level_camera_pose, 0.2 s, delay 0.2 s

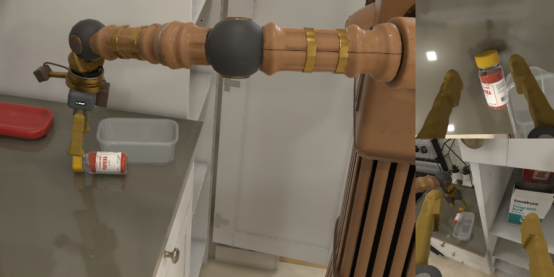R 99 391 1335, -91 35 -20, -9 32 94, 100. L -212 769 1084, -15 99 0, -1 0 100, 62. Camera 1768, 3 58 82, 100 -4 0
R525598584409535480491532594100 L447692521485599500499500600062

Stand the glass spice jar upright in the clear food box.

R525598584409535479491532594100 L446699521484599500499500600062
